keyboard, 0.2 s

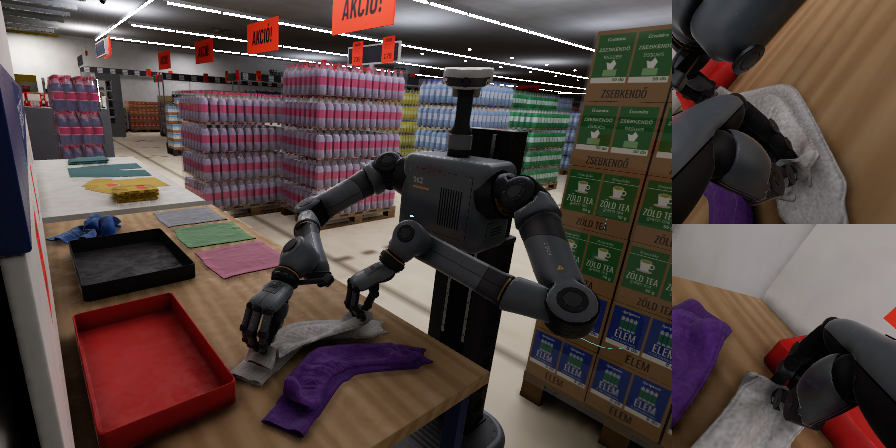R -129 484 706, -16 93 -34, -40 -37 -84, 0, tips 17 42 121, 25 58 124, 6 57 123, -13 53 121. L 85 485 869, 0 100 1, 98 0 22, 0, tips 17 -42 122, 24 -57 124, 6 -56 123, -13 -52 121. Base. Camera 537, 1 29 96, 100 -4 0

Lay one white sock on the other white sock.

R> d1 f8 L> f9 s2
